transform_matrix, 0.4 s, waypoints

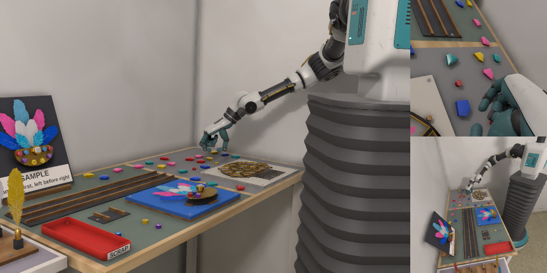R 340 -546 57, 0 0 -100, 100 -4 0, 9, tips 17 30 106, 18 64 108, 7 43 74, -10 40 66, -22 39 60. Base. Camera 486 958 391, -7 -98 -18, -100 7 4
matrix: 0.039 0.999 0.002 0.340 0.999 -0.039 0.000 -0.546 0.000 0.002 -1.000 0.057; gripper: 0.009; thumb: 0.017 0.030 0.106; index: 0.018 0.064 0.108; middle: 0.007 0.043 0.074; ring: -0.010 0.040 0.066; little: -0.022 0.039 0.060
base: 0.000 0.000 0.000

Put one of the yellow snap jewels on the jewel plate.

matrix: -0.288 0.958 -0.004 0.325 0.958 0.287 -0.007 -0.592 -0.005 -0.006 -1.000 0.052; index: 0.017 0.064 0.107; middle: 0.007 0.044 0.074
